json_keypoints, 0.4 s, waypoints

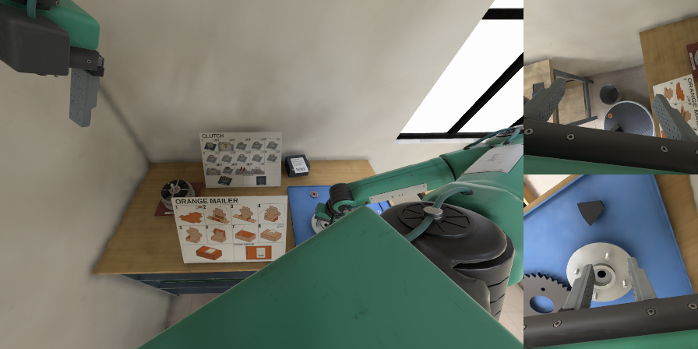R 265 -419 119, 0 0 -100, 73 68 0, 41. L 378 99 699, 10 59 -80, 64 -66 -40, 110. Base. Head -30 49. Camera 121 -42 794, 57 -33 -75, -50 -87 0
{"right": {"points": [264.4, -418.6, 238.8, 242.2, -439.7, 118.8, 287.2, -398.0, 118.8]}, "left": {"points": [366.5, 28.2, 795.3, 419.9, 56.0, 672.8, 336.5, 141.1, 724.8]}, "base": [0.0, 0.0, 0.000], "head": [-0.520, 0.851]}

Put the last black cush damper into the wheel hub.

{"right": {"points": [210.3, -384.5, 193.7, 194.9, -411.0, 73.7, 224.8, -357.4, 73.7]}, "left": {"points": [367.1, 28.7, 795.2, 420.4, 56.4, 672.6, 337.1, 141.6, 724.6]}, "base": [-0.1, 0.0, 0.000], "head": [-0.518, 0.851]}
